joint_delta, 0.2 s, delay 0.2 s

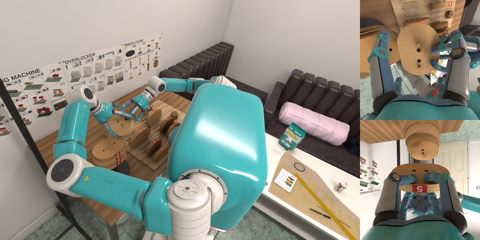R joints 29 55 -30 129 70 -52 -46, 417 -132 309, 38 73 -56, -43 68 60, 27, tips 0 -18 121, 19 0 122, 0 22 122, -22 0 122. L joints 76 16 -53 71 -81 82 -8, 442 -83 323, -28 -51 -81, 36 -84 40, 126, tips 0 75 122, 75 0 122, 0 -74 122, -75 0 122. Torso joints 529. Base. Camera 58 477 917, 13 -75 -65, -95 -28 13

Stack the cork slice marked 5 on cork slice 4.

R502501501501501498502485t500527481i459502462m499457462r542502463 L471469498488476481497500t500500500i500500500m500500500r500500500 T498 B500500500
